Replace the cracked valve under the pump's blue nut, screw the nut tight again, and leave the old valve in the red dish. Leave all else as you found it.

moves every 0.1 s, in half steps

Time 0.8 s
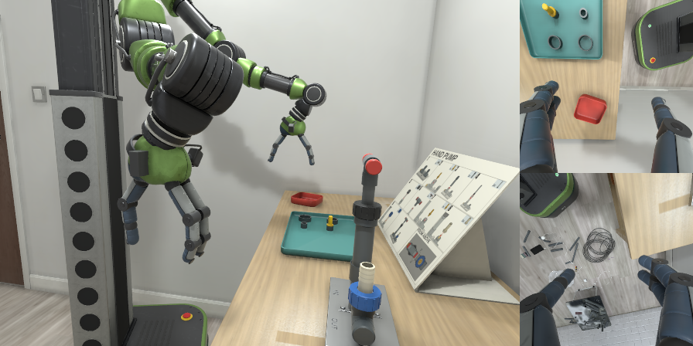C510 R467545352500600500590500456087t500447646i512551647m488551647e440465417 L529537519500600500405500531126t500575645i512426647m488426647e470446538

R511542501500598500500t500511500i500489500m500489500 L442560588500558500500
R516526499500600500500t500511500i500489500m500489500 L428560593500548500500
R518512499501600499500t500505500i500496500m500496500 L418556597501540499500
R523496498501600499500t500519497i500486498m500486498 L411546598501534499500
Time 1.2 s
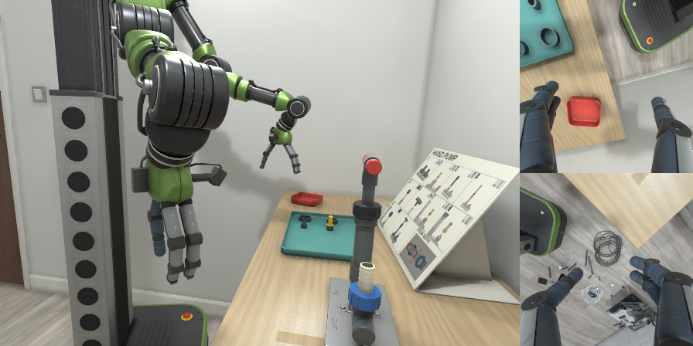C510 R470550351500600499554500416066t500458646i512541647m488541647e442461409 L518546533500600499417500555126t500575645i512426647m488426647e457458545

R527484497501598499500t500503500i500498500m500498500 L408536601501530499500
R533468497501598499500t500518497i500485498m500485498 L406522602501528499500
R540452499501598499500t500494501i500503501m500503501 L406508602501528499500
R547430501500598500500 L406494602500526500500
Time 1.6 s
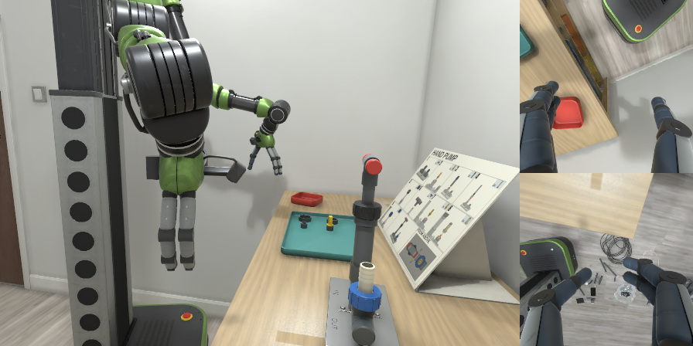C510 R476545351500600500503500400047t500468645i512533646m488533646e441460407 L504550549501600499427501568126t500575645i512426647m488426647e438468553

R554406502500598500500 L406484602501524501500
R559392506501598499500 L408476603501522501500
R565386506501600499500 L409472602503522500500
R573392506501600499500 L418470594501518499500
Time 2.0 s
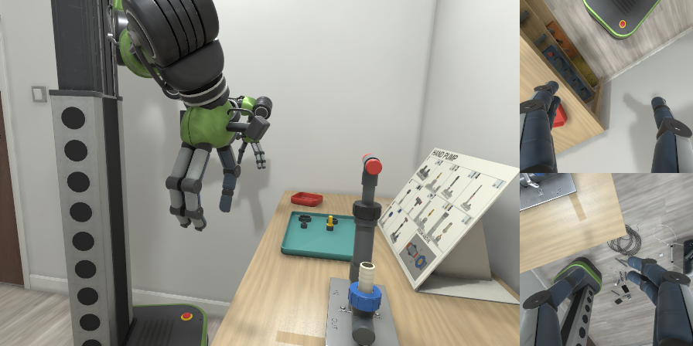C510 R485529351499600499451499413059t500461646i512538647m488538647e439463412 L490546565500600499436501577126t500575645i512426647m488426647e419472558

R582400504500600497500 L430474580501516499500
R589412503500598497500 L449480557501512501500
R599418499500598497500
R608420499500598497500 L487496515
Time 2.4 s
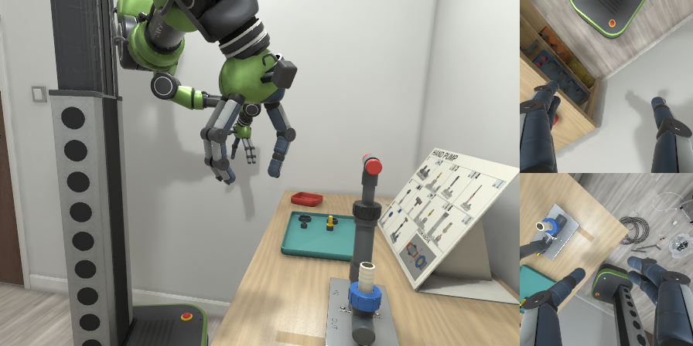C510 R500515350499600499413499451059t500461646i512538647m488538647e440464416 L482543574500600499441500581126t500575645i512426647m488426647e408473559

R615418498500596497500
R618416498500594497500
R619416497500590497500
R619416497500584497500
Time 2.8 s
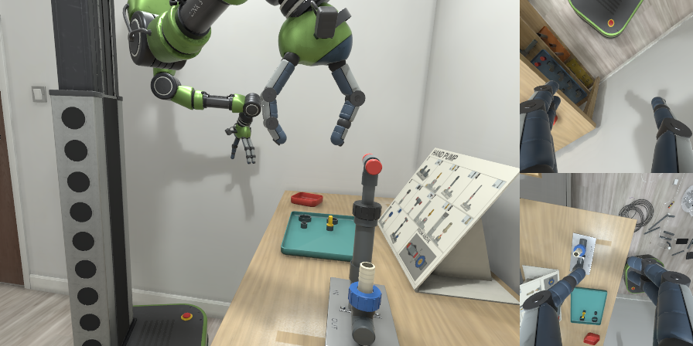C510 R519502349499600500400499500059t500461646i512538647m488538647e447463416 L482543574500600500441500581126t500575645i512426647m488426647e408473559

R619416497499578496500
R612422498500568497500
R596432499499558499500
R569450499499542499500
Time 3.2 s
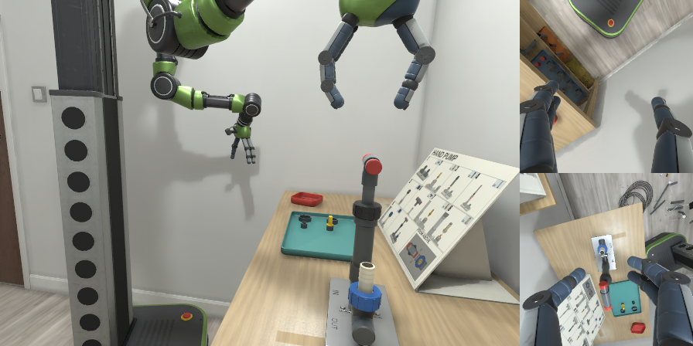C510 R536491349499600501407499536059t500461646i512538647m488538647e458457413 L482543574500600500441500581126t500575645i512426647m488426647e408473559

hold
R515486502499512499500
R503492503
hold
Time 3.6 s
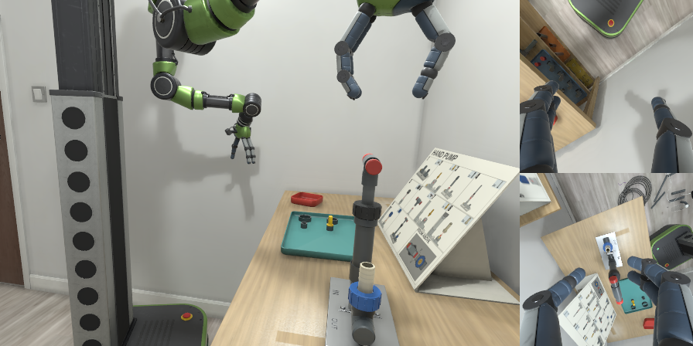C510 R540488349500600500410500543059t500461646i512538647m488538647e462455412 L482543574500600500441500581126t500575645i512426647m488426647e407473559

hold
R497498503
hold
hold
R493496504 L498498504
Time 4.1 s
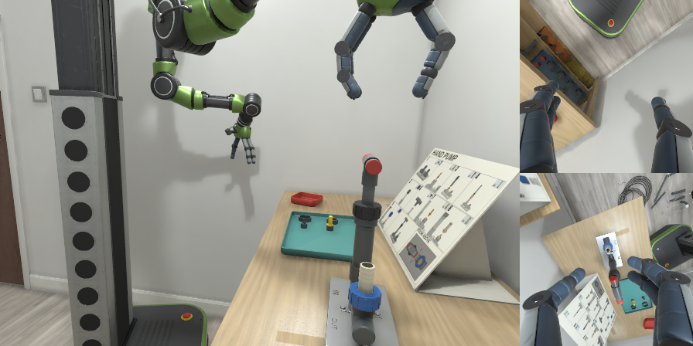C510 R540488349500600500410500543059t500461646i512538647m488538647e462455412 L482543574500600500441500581126t500575645i512426647m488426647e408473559

hold
hold
L497500503
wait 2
R499500501 L499502501
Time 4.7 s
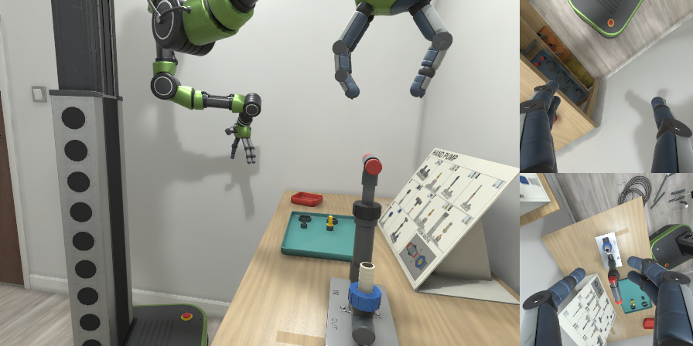C510 R539488349500600500410500543059t500461646i512538647m488538647e461455412 L482543575500600500441500581126t500575645i512426647m488426647e408473559

R499506501e501508499 L499508501e500508500
R497516503e501520499 L499518501e500520500
R497530503e500534500 L497532503e500534500
R497542503e500544500 L497544503e500546500
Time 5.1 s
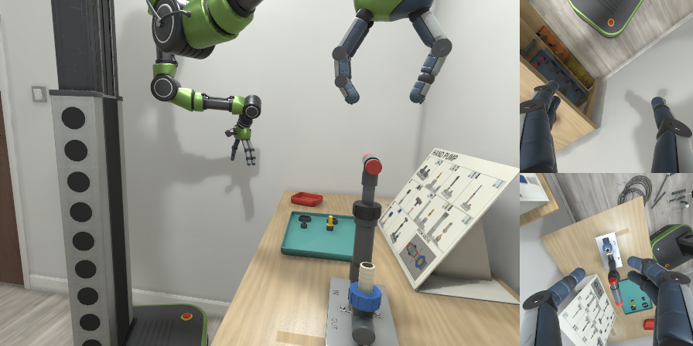C510 R539491349500600500410500543059t500461646i512538647m488538647e461458412 L482546575500600500441500581126t500575645i512426647m488426647e408475559

R497554503e500552500 L497556503e500552500
R497564503e499556501 L499566501e503556500
R497566503e499558501 L499566501e503556500
R499562501e500556500 L499562501e503556500
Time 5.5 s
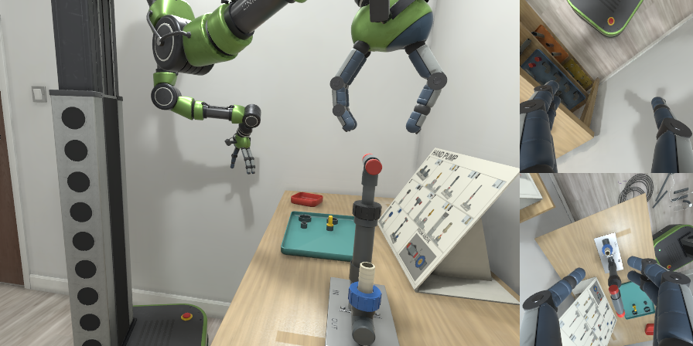C510 R539500349500600500410500543059t500461646i512538647m488538647e461466413 L482555575499600500441500581126t500575645i512426647m488426647e408483559

R499556501e500556500 L499558501e500556500
R499554501e501556499 L499558501e500556500
R497552503e501556499 L499554501e500558500
R497554503e500558500 L499556501e500558500
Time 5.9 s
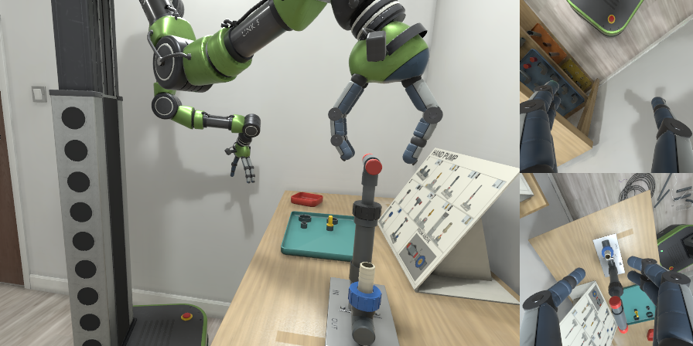C510 R539510349500600500410500543059t500461646i512538647m488538647e461475413 L482565575500600500441500581126t500575645i512426647m488426647e408492559

R497554503e500558500 L499556501e500558500
R497554503e501556499 L499556501e500558500
R499554501e501556499 L499558501e500558500
R499556501e501556499 L499558501e500558500
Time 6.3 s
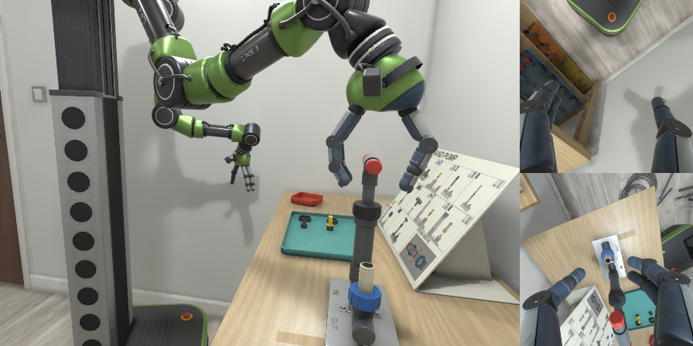C510 R539519349500600500410500543059t500461646i512538647m488538647e461484413 L482574575500600500441500581126t500575645i512426647m488426647e408502559

R499554501e501556499 L499556501e500558500
R499554501e500556500 L499556501e500558500
R497554503e500556500 L499556501e500558500
R497554503e500556500 L499556501e500558500
